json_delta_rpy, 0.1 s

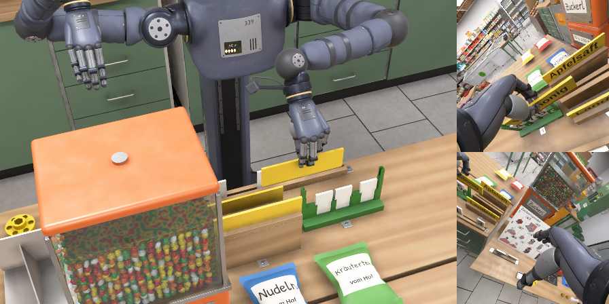R 356 -407 1268, 0 0 -100, 100 0 0, 96, tips 15 -12 123, 21 106 124, 4 106 125, -13 107 122, -28 104 102. L 608 7 1087, 11 0 -99, -99 -4 -11, 2, tips 15 -37 124, 24 -54 125, 6 -53 125, -10 -42 57, -22 -41 52. Base. Camera 1567 -397 2041, -73 17 -67, 27 96 -4

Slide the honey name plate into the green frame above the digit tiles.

{"left": {"position": {"x": 5.7, "y": 21.7, "z": 2.1}, "grip": 0.01}}
